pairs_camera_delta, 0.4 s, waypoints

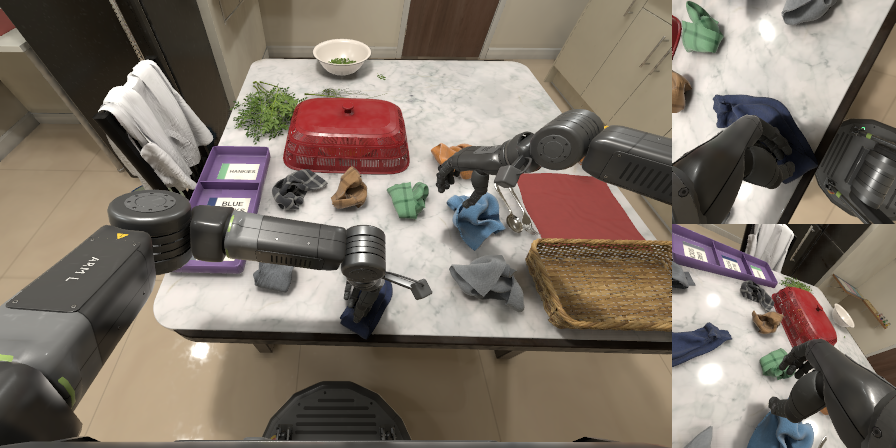R 253 -63 626, 0 60 80, -64 -62 46, 44, tips 15 18 124, 21 76 125, 4 77 125, -12 77 122, -27 79 109. L 52 191 630, -25 87 42, -42 30 -86, 10, tips 15 -35 124, 21 -59 125, 4 -60 125, -12 -60 121, -28 -62 109. Base. Head 0 52. Camera 643, 0 -60 -80

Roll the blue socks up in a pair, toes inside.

R: position x=+0 y=+0 z=+0 rotation rx=+0.0 ry=+0.0 rz=+0.0 thumb thumb_x=+0 thumb_y=+0 thumb_z=+0 index index_x=+0 index_y=-1 index_z=+0 middle middle_x=+0 middle_y=+0 middle_z=+0 ring ring_x=+0 ring_y=-1 ring_z=+0 little little_x=+0 little_y=-1 little_z=+0 | L: position x=-1 y=+2 z=-2 rotation rx=-2.8 ry=-0.9 rz=+0.7 grip=+16 thumb thumb_x=+0 thumb_y=+6 thumb_z=+0 index index_x=+0 index_y=-12 index_z=+1 middle middle_x=+0 middle_y=-10 middle_z=+1 ring ring_x=+0 ring_y=-6 ring_z=+0 little little_x=+0 little_y=-6 little_z=+0 | base forward=+0 left=+0 turn_left=+0.0 | head pan=-0.1 tilt=-0.1
